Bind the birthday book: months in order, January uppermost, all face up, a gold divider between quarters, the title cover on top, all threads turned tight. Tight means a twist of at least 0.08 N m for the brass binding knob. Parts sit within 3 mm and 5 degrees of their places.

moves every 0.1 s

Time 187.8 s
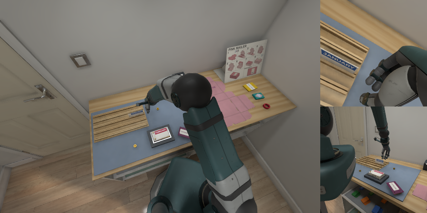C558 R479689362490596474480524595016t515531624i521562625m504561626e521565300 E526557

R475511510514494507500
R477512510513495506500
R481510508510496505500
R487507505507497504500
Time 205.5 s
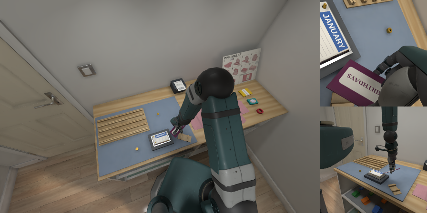C558 R533713338535592481443537573043t515508624i515587625m506544572e539568309 E526557

R487497503493479494500
R487497503494478494500
R487497503493478494500
R487497502493478495500
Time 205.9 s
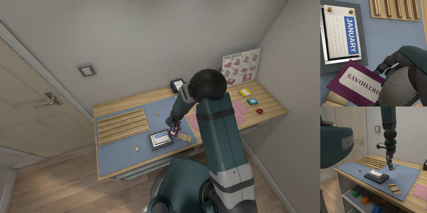C558 R528711339549586486427549547043t515508624i515587625m506544572e534568308 E526557

R488497502493478495500
R489497501493478496500
R489497500493478496500
R489498499492478496500
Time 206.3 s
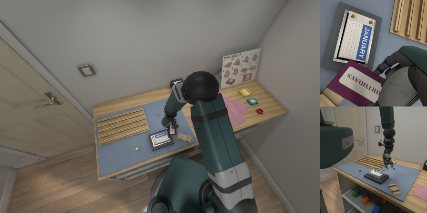C558 R523710340558581496420558514043t515508624i515587625m506544572e530570307 E526557

R490499498492478497500t501502500
R491499497492478497500
R491499496492478498500
R492500494492478498500
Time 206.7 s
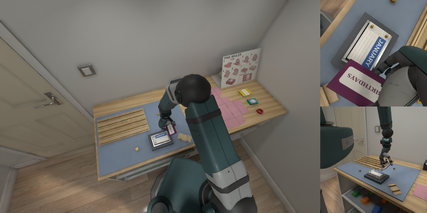C558 R519709339561579506424561480043t516508624i515587625m506544572e525573307 E526557

R492501494491478499500
R492501493491478499500
R493501492491478499500t500502500
R493501492490478500500
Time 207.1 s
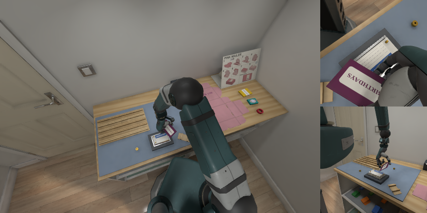C558 R515710336559579517437558447043t516508624i515587625m506544572e521575307 E526557

R493501492490479500500
R493501493490479501500
R493501492490479501500
R493500492489479501500
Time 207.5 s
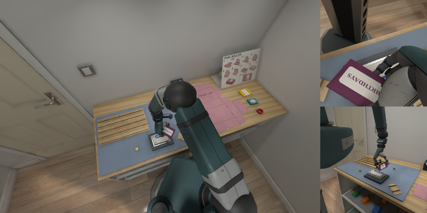C558 R512710333552583523459547422043t516508624i515587625m506544572e517578306 E526557

R493501492488479502500
R493501493488480502500
R494501493488480503500
R493501493488480503500
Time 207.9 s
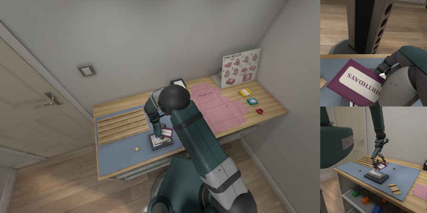C558 R508711330542588522486530406043t516508624i515587625m506544572e513582306 E526557

R493503493488482503500
R494505494488483504500
R495509495489484504500
R496511495490486504500
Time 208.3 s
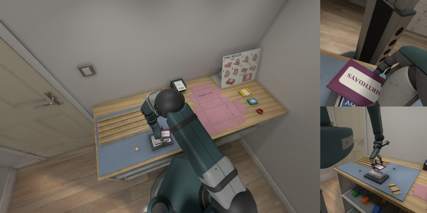C558 R505713327532594516511513401043t516508624i515587625m506544572e510588306 E526557

R496513495490487503500
R496513496490488503500
R496512497491490503500
R497510497493492503500
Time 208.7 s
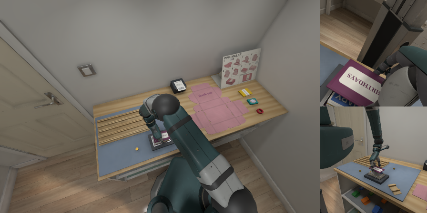C558 R503719325525597506528499404043t516508624i515587625m506544572e507596308 E526557

R499506498496495502500
R500502499
hold
hold
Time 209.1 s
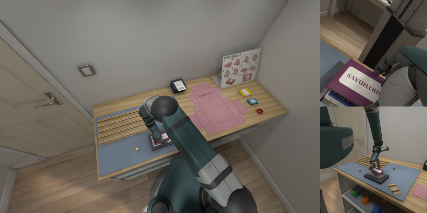C558 R503721324523597504533496406043t516508624i515587625m506544572e507598308 E526557

R500501501502500501500
R499503501503500502500
R499503501503500503500
R499503501503499503500
